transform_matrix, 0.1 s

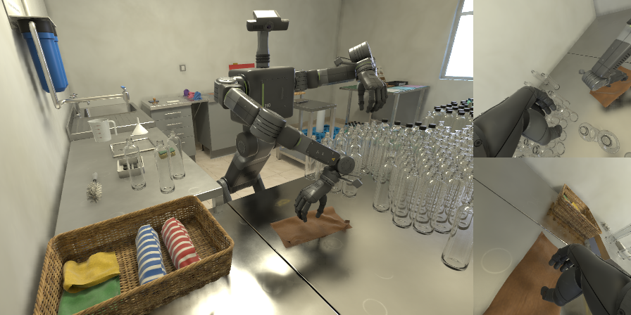R 453 -160 43, -6 -6 -100, -22 -97 7, 45, tips 15 16 124, 21 77 125, 4 77 126, -13 78 122, -27 80 109. L 429 148 393, 0 0 -100, -90 43 0, 31, tips 15 -24 124, 21 -70 125, 4 -70 125, -12 -70 122, -28 -72 109. Base. Camera 944 -806 604, -77 52 -38, 57 82 -4
right matrix: 0.974 -0.221 -0.056 0.453 -0.225 -0.972 -0.064 -0.160 -0.041 0.075 -0.996 0.043; gripper: 0.045; thumb: 0.015 0.016 0.124; index: 0.021 0.077 0.125; middle: 0.004 0.077 0.126; ring: -0.013 0.078 0.122; little: -0.027 0.080 0.109
left matrix: -0.427 -0.904 -0.003 0.429 -0.904 0.427 -0.003 0.148 0.004 0.001 -1.000 0.393; gripper: 0.031; thumb: 0.015 -0.024 0.124; index: 0.021 -0.070 0.125; middle: 0.004 -0.070 0.125; ring: -0.012 -0.070 0.122; little: -0.028 -0.072 0.109
base: 0.000 0.000 0.000

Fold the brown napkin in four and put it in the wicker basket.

right matrix: 0.971 -0.240 -0.020 0.455 -0.241 -0.970 -0.028 -0.161 -0.013 0.032 -0.999 0.030; thumb: 0.015 0.017 0.124; index: 0.021 0.076 0.125
left matrix: -0.427 -0.904 -0.003 0.429 -0.904 0.427 -0.002 0.148 0.003 0.002 -1.000 0.393; gripper: 0.030; little: -0.028 -0.073 0.109
